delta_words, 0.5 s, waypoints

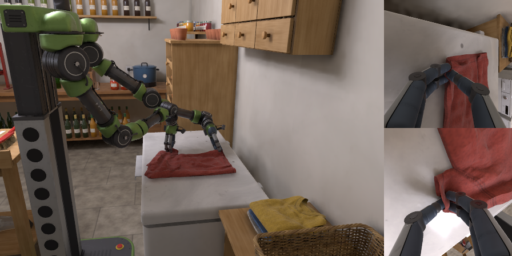R -118 614 1420, -9 96 -26, -32 -28 -90, 0, tips 0 -8 146, 12 5 148, -12 5 148. L 155 598 1392, 35 72 -60, -6 -62 -78, 0, tips 0 5 146, 12 -4 147, -12 -5 147. Base. Camera 1484, 0 32 95, 100 -1 0

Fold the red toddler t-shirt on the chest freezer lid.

R left 1 up 6 near 7 tipaway 1 ccw 1 tipright 2t500528482i500475486m500477486 L up 1 near 1 tipaway 1t500471480i500524487m500521488 B500500500
